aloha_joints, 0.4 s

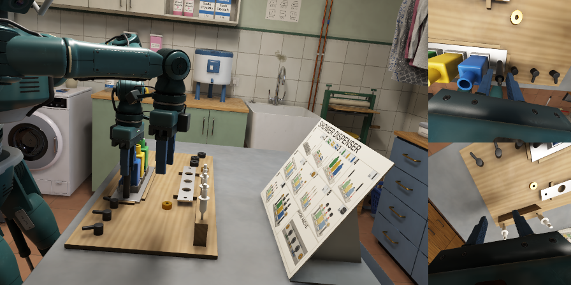R joints 104 48 -101 84 -81 90 -137, 524 -289 184, 0 0 -100, 14 99 0, 55. L joints 104 -11 -112 75 -68 71 72, 410 -127 104, -1 0 -100, -14 -99 0, 29. Torso joints 421. Base. Camera 590 -981 426, 5 96 -26, 99 -2 10
[1.823, -0.199, -1.955, 1.304, -1.188, 1.241, 1.250, 0.27, 1.820, 0.836, -1.770, 1.466, -1.406, 1.574, -2.386, 0.50, 0.421, 0.000, 0.000, 0.000]

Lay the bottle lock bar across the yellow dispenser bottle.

[1.886, -0.121, -1.865, 1.275, -1.159, 1.368, 0.940, 0.27, 1.820, 0.835, -1.770, 1.464, -1.406, 1.574, -2.386, 0.50, 0.421, 0.000, 0.000, 0.000]
